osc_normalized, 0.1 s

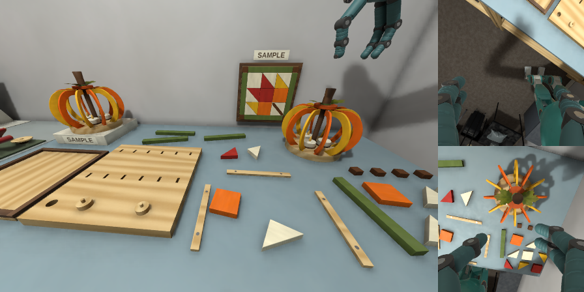R 416 -494 268, -1 -1 -100, -25 -97 1, 69, tips 0 -43 145, 12 43 146, -12 43 147. L 299 371 317, 0 0 -100, 0 -100 0, 126, tips 0 75 145, 12 -74 147, -12 -74 147. Base. Head -25 29. Camera 190 -39 236, 79 -37 -48, -43 -90 0

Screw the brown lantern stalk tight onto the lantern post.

[-0.025, 0.015, 0.014, 0.000, 0.000, 0.000, -0.10, 0.000, 0.000, 0.000, 0.000, 0.000, 0.000, 0.000, 0.000, 0.000, 0.000, 0.000, 0.000, 0.000, 0.000, 0.000, -1.00, 0.000, 0.000, 0.000, 0.000, 0.000, 0.000, 0.000, 0.000, 0.000, 0.000, 0.000, 0.000, 0.000, 0.000]
